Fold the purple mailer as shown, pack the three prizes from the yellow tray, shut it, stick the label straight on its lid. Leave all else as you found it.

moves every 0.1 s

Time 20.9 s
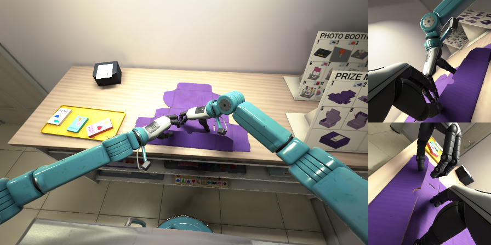C555 R510637347500599511406497533096t515486622i521606624m504608625e577588280 L489625334540582540442557442026t517471623i521431625m504431626e394591263 E505554

Rt501520504 L500501503t495500500i500498500m500498500
Rm502486502 L499492496498501503500t495506500i500494500m500494500
L498483487495501505500t495507500i500494500
Rt501521504i499500500 L495479479493499507500t496509500
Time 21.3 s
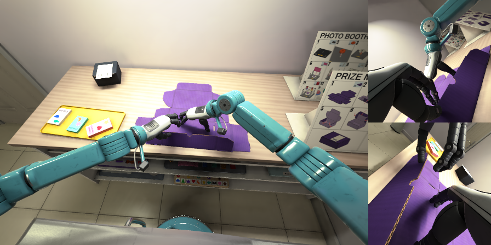C555 R510637346500599510406497533096t515486622i522606624m505606625e577588280 L488622331538585537439553440035t514476624i521426625m504426626e391588265 E505554

Rt500521505 L493482475493495507500t498507500
Rt500522505m501488503 L490487478492491507500t499505500
L487492483490488506500t501503501
L485497488490488503500t503501501
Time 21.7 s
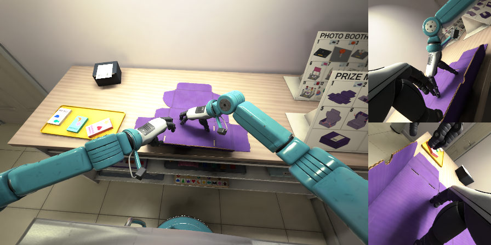C555 R510637346500599511406497533096t515487623i521606624m504606625e577588280 L483615321525592530443539428043t512483624i521425625m504425626e389586264 E505554

Rt500522505 L486500491491489499500t503499501
L486501493491490496500
L486502493491490494500t501499500
L485502494491490492500
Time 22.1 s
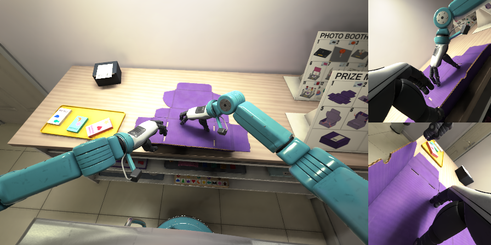C555 R510637346500599511406496533096t515488623i521606624m504606625e577588280 L477615316525594521457531415043t515482625i521425625m504425626e386586260 E505554

Rm501489502 L484502495491490490500
L484503495491491489500
Rt501521504 L485503495490491488500e484485486
L485504496490490487500e484484486
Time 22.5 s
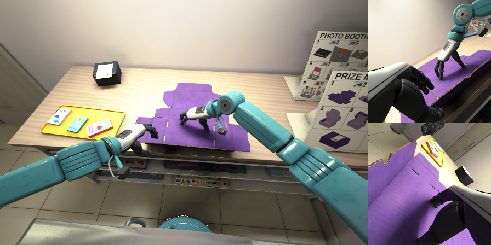C555 R510637346500599511406496533096t515488623i521606624m504606625e577588280 L470616313540591512476523406042t515482625i521425625m504425626e380581253 E505554

L485504497491490486500
L485504497492491486500
L486504497492492486500
L487505497492492486500
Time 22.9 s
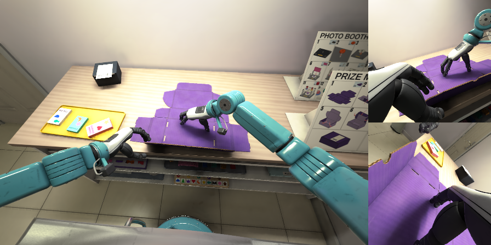C555 R510637346500599511406497533096t515487623i521606624m504606625e577588280 L465617311557582508493514401042t515482625i521425625m504425626e374574246 E505554

L487506498493492487500
L488506499494493488500
Rm501490502 L490506499494494488500
L491507499495494490500
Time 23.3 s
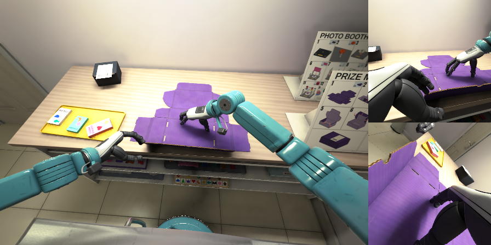C555 R510637346500599510406497533096t515488623i521606624m504606625e577588280 L461619309570571507505506400042t515482625i521425625m504425626e372571240 E505554

L493507499496495491500
L495507500497496493500
L496507501497497495500
L501511502
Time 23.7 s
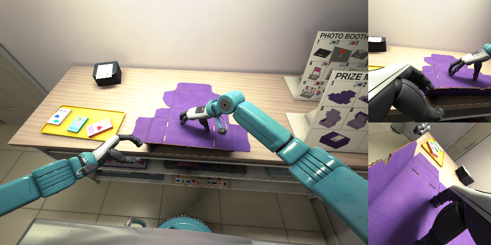C555 R510637346500599510406497533096t515488623i521606624m504606625e577588280 L459621309576564508511500401042t515482625i521425625m504425626e372571235 E505554

L506517502
Rt501522505 L511523504
L514526507500500500500
L513520517
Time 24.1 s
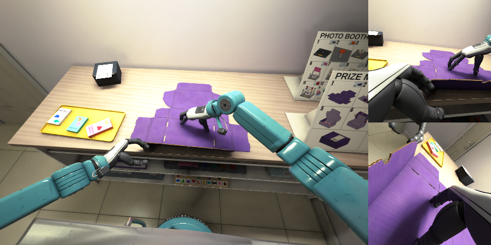C555 R510637346500599511406497533096t515489623i521606624m504606625e577588280 L464630310576564508511500401042t515482625i521425625m504425626e377580235 E505554

L510510528
Rt501520504 L509504533
Rm501490501 L511502532
Rm501491501 L516501527
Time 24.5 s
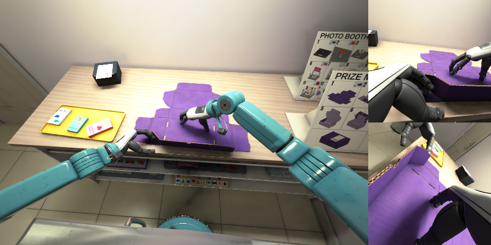C555 R510637346500599511406497533096t515488623i521606624m504606625e577588280 L468632323576564509511501401041t515482625i521427625m504425626e382585245 E505554

L522501521i500498500e515512522
Rt502520504 L527500511
Rm501491502 L528500503i501497501
L519501500
